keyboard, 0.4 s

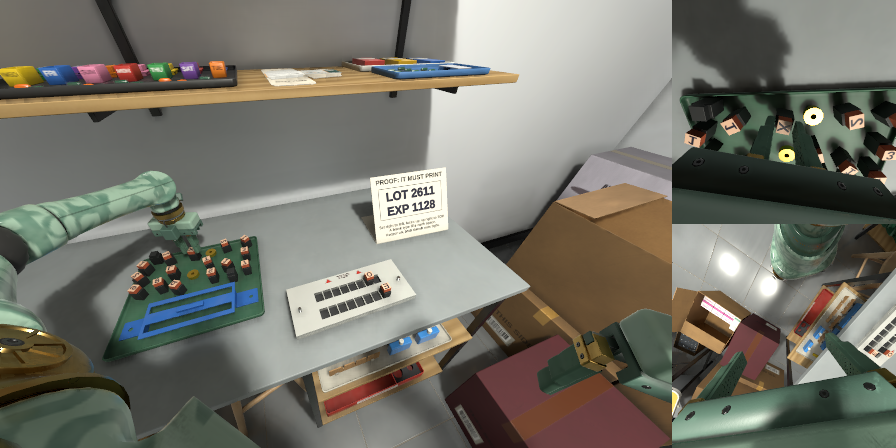R 287 287 51, 0 100 -1, -90 0 43, 110. L -439 494 471, 0 100 0, 100 0 6, 26. Base. Head 26 40. Camera 1344, 0 64 76, 100 0 0

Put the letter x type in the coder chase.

L> f2 x26
